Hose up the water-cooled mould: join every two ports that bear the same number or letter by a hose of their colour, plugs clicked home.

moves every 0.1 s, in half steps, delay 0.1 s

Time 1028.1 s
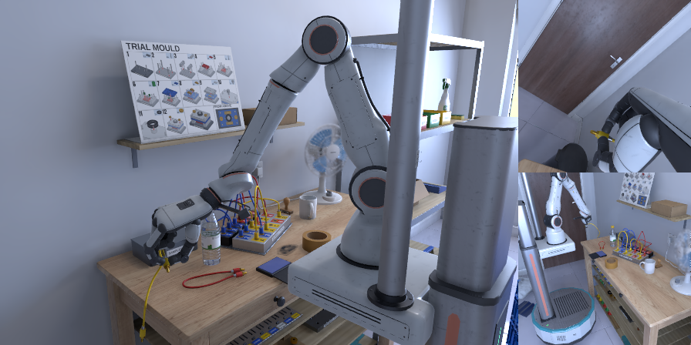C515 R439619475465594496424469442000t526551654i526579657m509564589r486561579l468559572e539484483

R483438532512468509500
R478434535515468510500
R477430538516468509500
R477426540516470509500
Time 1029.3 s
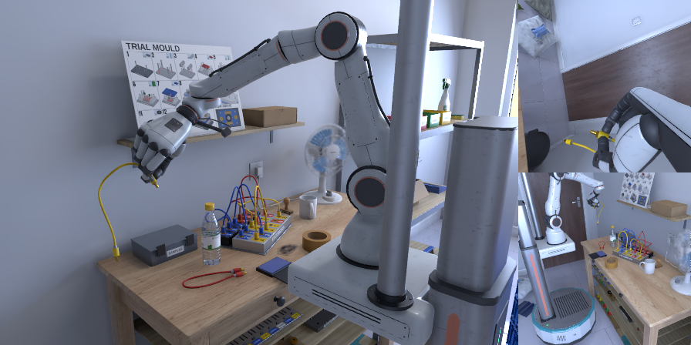C515 R426569501447585505485496401000t526551654i526579657m509564589r486561579l468559572e547481485

R517420511506468515500
R522432506503470514500
R514458501501480511500
hold
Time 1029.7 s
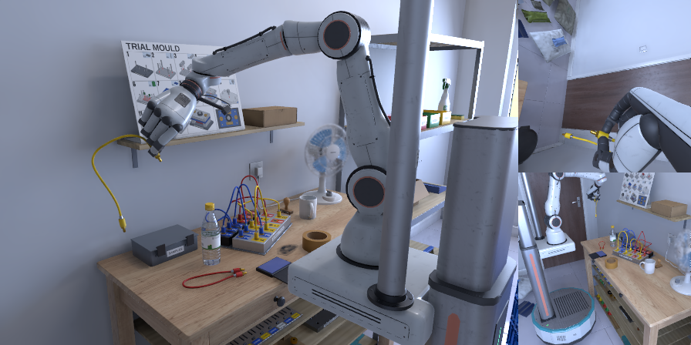C515 R429553503438579497507501400000t526551654i526579657m509564589r486561579l468559572e549481486

hold
hold
hold
hold
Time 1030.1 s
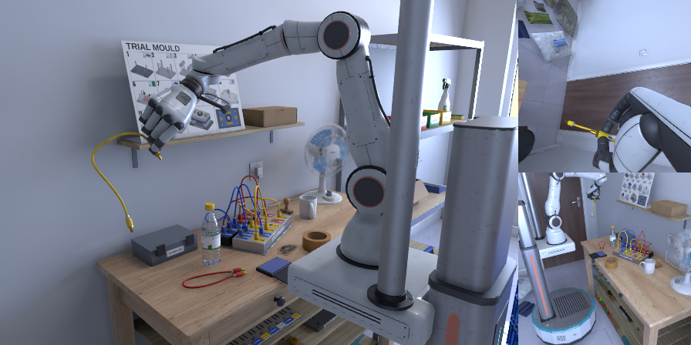C515 R428553502438578495508501400000t526551654i526579657m509564589r486561579l468559572e549481486

hold
hold
hold
R519474501497486506500
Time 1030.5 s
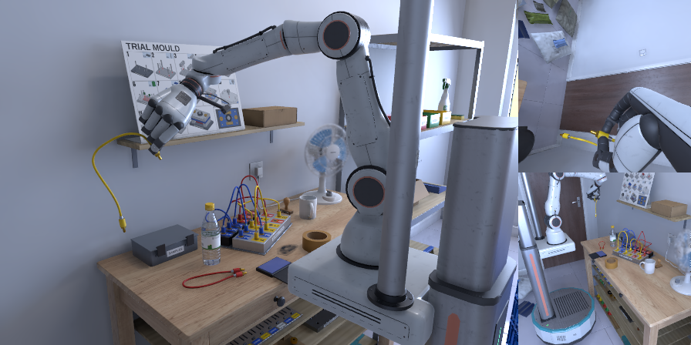C515 R428553502438578495508501400000t526551654i526579657m509564589r486561579l468559572e549481486

R537452505495472512500
R548450512495470512500
R549460514497472506500
R531478510498482501500
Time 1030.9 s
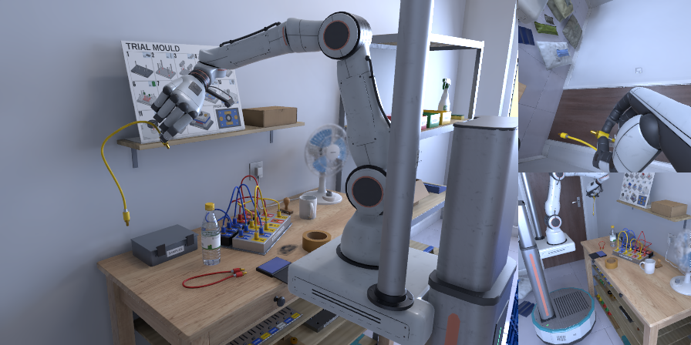C515 R436544503434573482526499403000t526551654i526579657m509564589r486561579l468559572e550481487

R511494503
hold
hold
hold
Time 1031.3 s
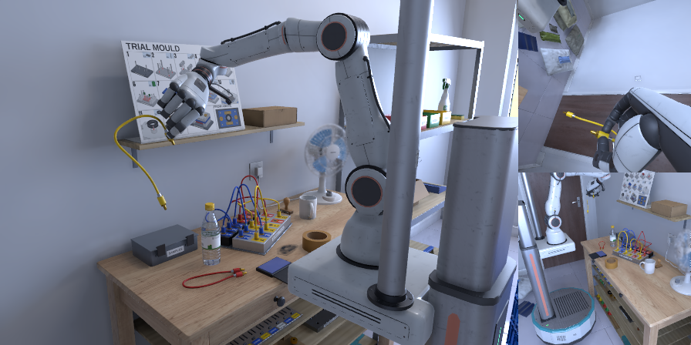C515 R438542504436573478531499405000t526551654i526579657m509564589r486561579l468559572e549481488

B500496500
B499486500
B499472500
R509496504 B498459500
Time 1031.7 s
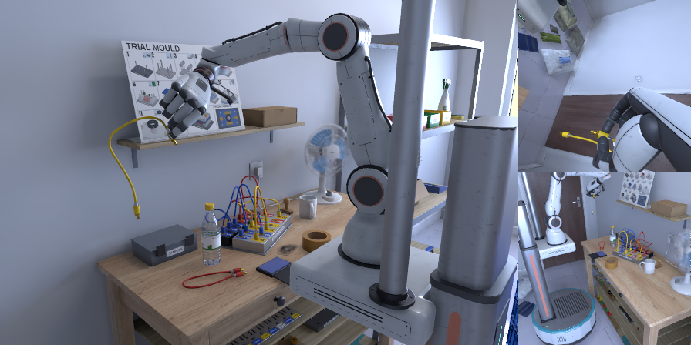C515 R440543506436574478531499405000t526551654i526579657m509564589r486561579l468559572e551481490

B498450500
Rt504529481i505475485r500501499 B498444500
Rt504525484i504479488m500501498r499502498l500501499 B498439499
Rt503522487i503483491m500501496r499501497l500501498 B497439499
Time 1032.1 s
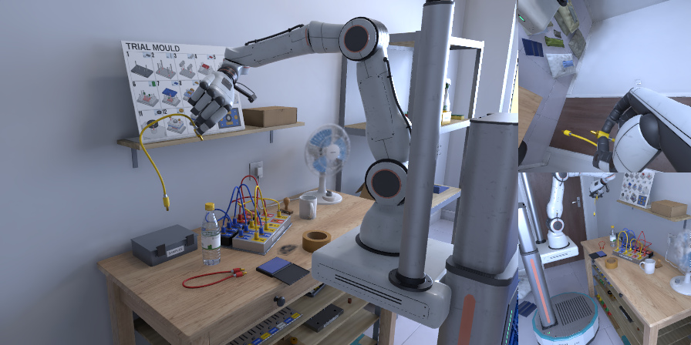C515 R457542523436573478531499405000t526551654i526579657m509564589r486561579l468559572e565481505

Rt503517490i502487494m500501497r499501497l500501498 B497440500
Rt502516491i500488495m501500500r500500499l501500500 B498445500
Ri498487494m500499502r500500501 B498452500
B498462500
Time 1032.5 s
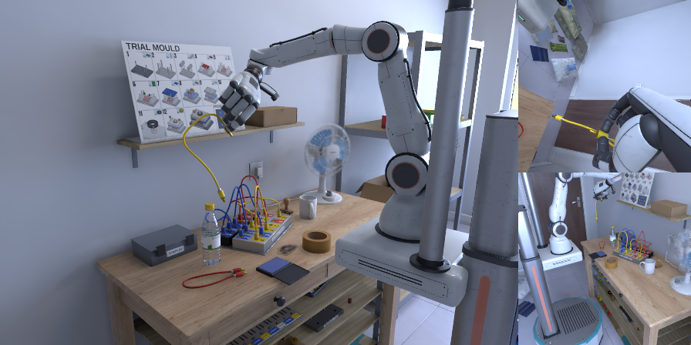C515 R475542541436573478531499405000t526551654i527580658m510565586r485562577l468560570e584481524

B499474500
Rm500500501r500500501l501499501 B500487500
Rt504520488i504483490
Rt504523486i504480488m500500501l501500501
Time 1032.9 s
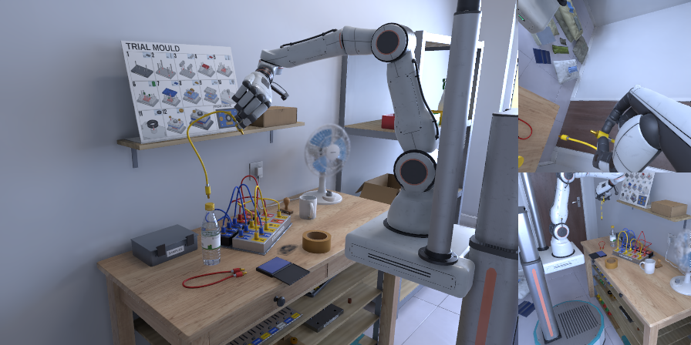C515 R482542549435573478531498405000t525551654i526579658m509564588r486562578l468560571e592481533

Rt503519489i501483491r500500499
Rt502516491i496487492
Ri498487493
Rr499500500
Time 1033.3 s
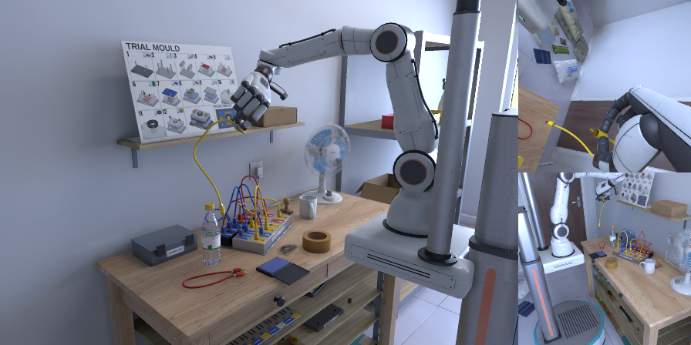C515 R481542548436573478531499405000t525551654i528580658m509564588r486562578l469560572e592481532

hold
hold
hold
hold
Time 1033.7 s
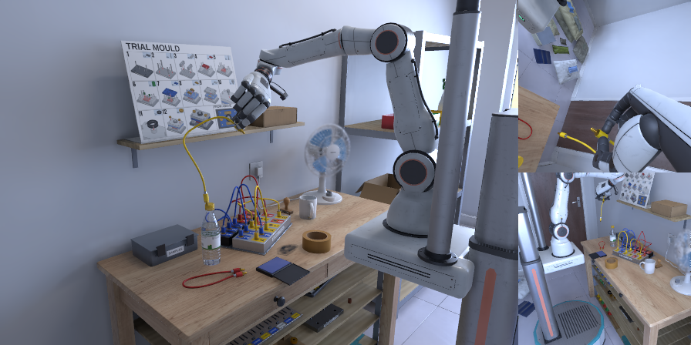C515 R481542548436573478531499405000t525550654i526580658m509564588r485561579l468560572e592481532

hold
hold
hold
hold
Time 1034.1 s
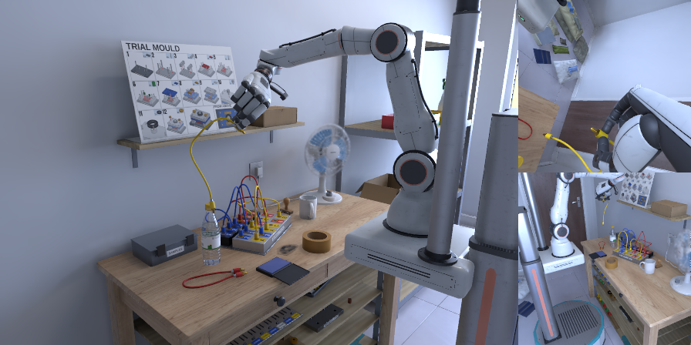C515 R481542548436573478531499405000t525550654i526580658m509564588r485561579l468560572e592481532

hold
hold
hold
R521476522505500504500
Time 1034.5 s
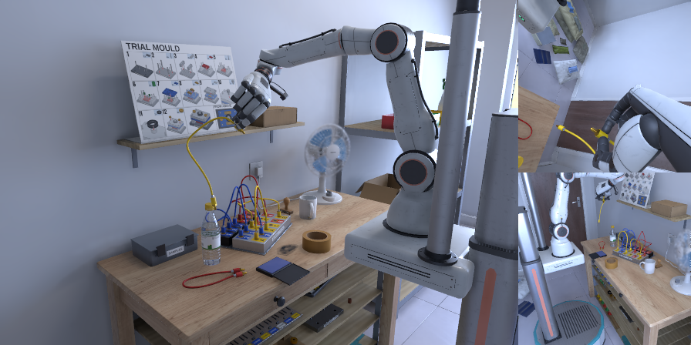C515 R481542548436573478531499405000t525550654i526580658m509564588r485561579l468560572e592481532

R541454546509502509500
R561454565517502514500t503519490i503483491
R565470572521502513500t503517491i503485492
R568480579520502512500t504520489i504482490
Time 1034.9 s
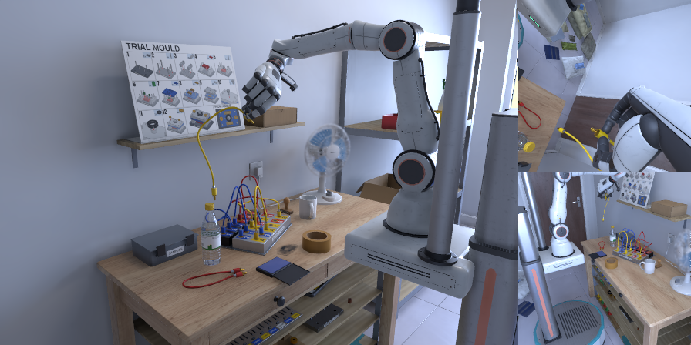C515 R490535559430570485530509405000t525550654i526580658m509564588r485561579l468560572e598480530

R569486580518504508500t504523486i504479487
R569492580516504505500t505526485i504476485
R569496580517502502500t505528483i502473482
R568500581516502500500t506531480i504471479
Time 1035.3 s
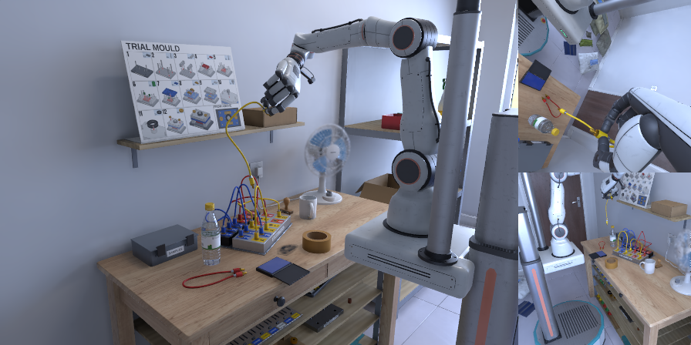C515 R505532577426567495527523407000t525551654i526580658m509564588r485561579l468560572e604479528

R567500580514502501500i507472480
R568500581516502500500
R568500581516502500500
R568500581515502499500
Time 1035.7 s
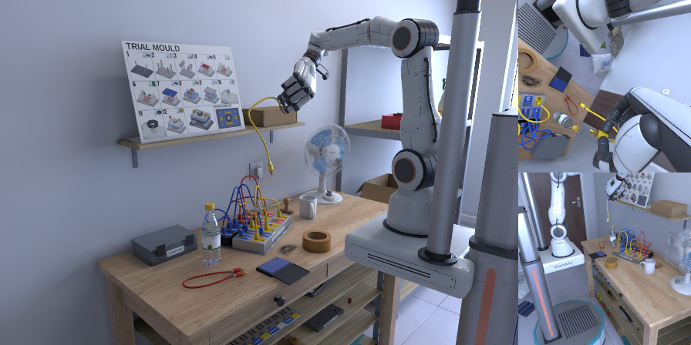C515 R519532595425566503526534410000t525551654i526579658m509564588r485561579l468560572e606479530

R568500581515502499500
R568506581514500497500
R566514578511498496500
R554540569503498494500
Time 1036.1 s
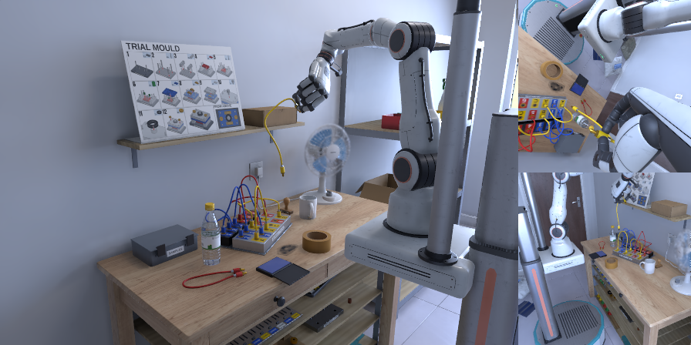C515 R534533613425565509527542413000t525551654i526579658m509564588r485561579l468560572e606480536

R542568555491500491500
R526584538478500489500
R514588522469500490500
R505592509465500490500
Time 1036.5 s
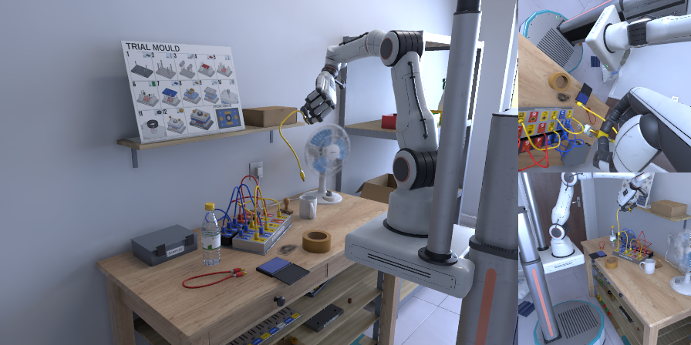C515 R542548623429570500530531410000t525551654i526579658m509564588r485561579l468560572e604484549

R502594504466500489500t505529481i506473482
R498598501472500490500t505526483i505476484
R498602501478502494500t504523486i504479487m500501498r500501498l500501499
R502600499484502495500t504518489i503483490
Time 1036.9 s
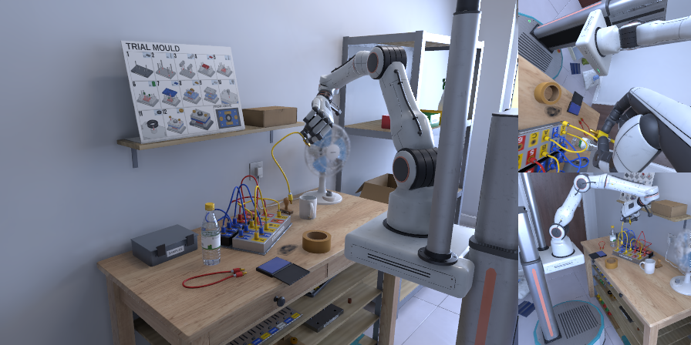C515 R543569623434573482532506405000t526551654i526579658m509564588r485561579l468560572e599493566

R504592498491500496500t503519489i502482490m500500499r500501499l500500499
R502576499496500497500t504522487i504479488m500499501r500500501l501499501
R501560497t504525485i502476484
R502548499t504528482i499473481m500500501
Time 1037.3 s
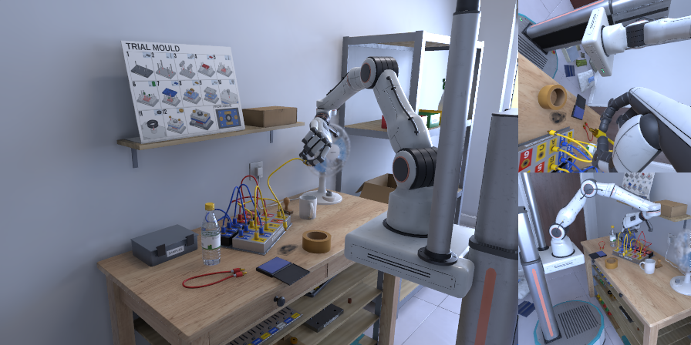C515 R543589623436573477532498405000t525551654i529579658m509564587r485562578l468560571e596501575

R502538499t506531480i506471479m500500501
R502520499i507472480
hold
Rr500499500
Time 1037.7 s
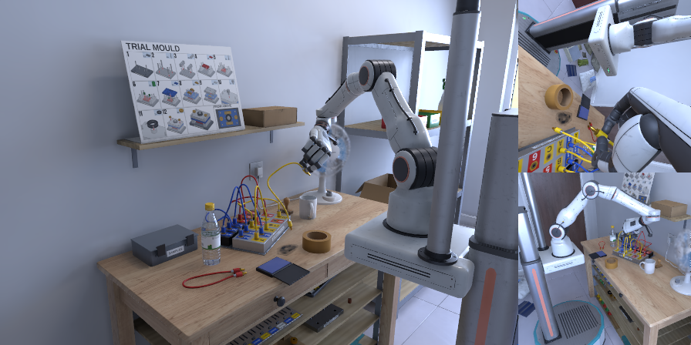C515 R543596623436573477532498405000t528550655i526579658m509564588r485562579l468560572e596503578

R501498497t503528482i506475484r500500499
Rt502524485i505479487m500501497r500501497l500501498
Rt501520488i503483490
Rt501516491i503487493
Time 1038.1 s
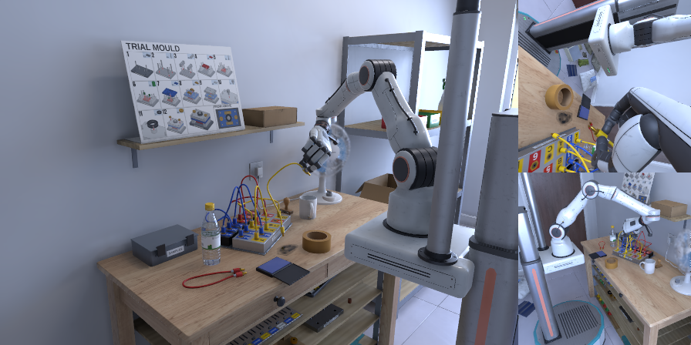C515 R543596623436573478531499405000t528550655i526579658m509565587r486562577l468560570e596503577

Rm500500501r500500501l501500501
hold
hold
Rm500499502r500500501l501499501
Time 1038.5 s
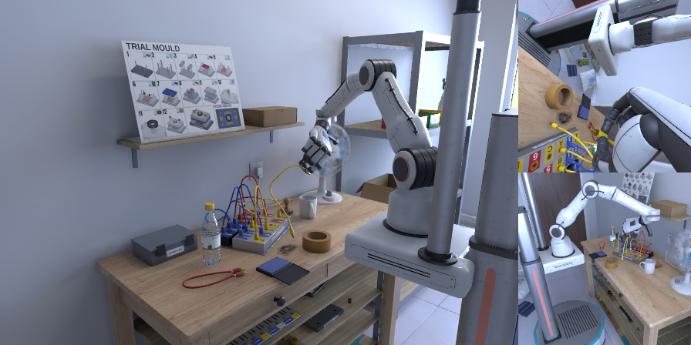C515 R543596623436573478531499405001t526550655i527580658m509565587r486562578l468561571e596503577

hold
hold
hold
hold
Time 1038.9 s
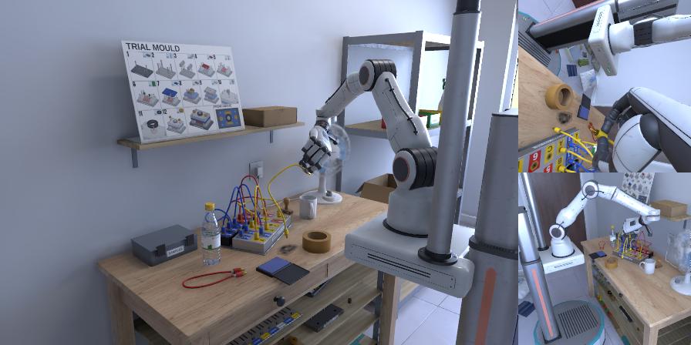C515 R543596623436573478531499405000t526550655i527579658m509564589r486562579l468560571e596503577

hold
hold
hold
hold
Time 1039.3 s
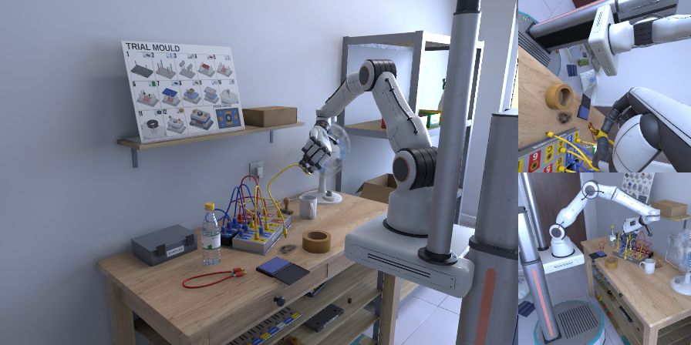C515 R543596623436573478531499405000t526550655i527579658m509564589r486562579l468560571e596503577

hold
hold
hold
hold
